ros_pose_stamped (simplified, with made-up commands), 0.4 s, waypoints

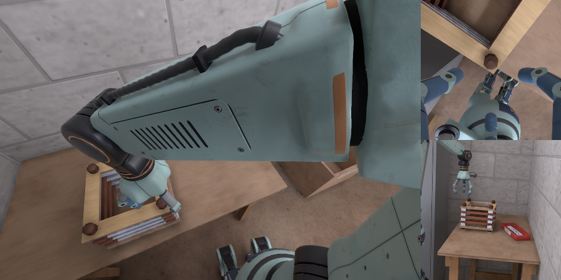R 216 287 268, 0 1 -100, 22 -98 -1, 80, tips 0 -48 147, 42 24 146, -42 24 146. Base. Head -13 53. Camera 47 194 681, 59 -13 -80, -22 -98 0
pose: {position: {x: 0.2156, y: 0.2870, z: 0.2676}, orientation: {x: -0.994, y: -0.110, z: -0.002, w: 0.004}}
gripper: {position: 0.0800}
thumb: {thumb_x: 0.0000, thumb_y: -0.0480, thumb_z: 0.1468}
index: {index_x: 0.0416, index_y: 0.0236, index_z: 0.1464}
middle: {middle_x: -0.0416, middle_y: 0.0241, middle_z: 0.1463}
base: {forward: 0.0000, left: 0.0000, turn_left: 0.000}
head: {pan: -0.218, tilt: 0.921}

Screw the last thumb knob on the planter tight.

finished: true
